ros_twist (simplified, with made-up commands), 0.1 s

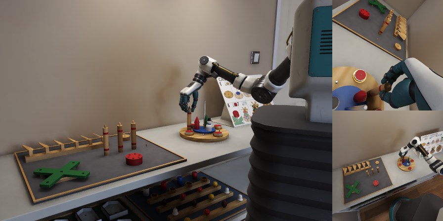R 510 -411 948, -1 0 -100, 64 77 -1, 13, tips 16 33 125, 24 60 126, 7 62 125, -10 40 62, -21 39 56. Base. Camera 68 797 1205, 42 -89 -20, -90 -43 0

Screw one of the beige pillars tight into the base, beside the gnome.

twist: {linear: {x: -0.005, y: -0.001, z: -0.007}, angular: {x: 0.01, y: 0.00, z: -1.77}}
gripper: {position: 0.000}
thumb: {thumb_x: 0.000, thumb_y: 0.000, thumb_z: 0.000}
index: {index_x: 0.000, index_y: 0.000, index_z: 0.000}
middle: {middle_x: 0.000, middle_y: 0.000, middle_z: 0.000}
ring: {ring_x: 0.001, ring_y: -0.002, ring_z: -0.015}
little: {little_x: 0.000, little_y: 0.000, little_z: 0.000}
cmd_vel: {linear: {x: 0.000, y: 0.000}, angular: {z: 0.00}}
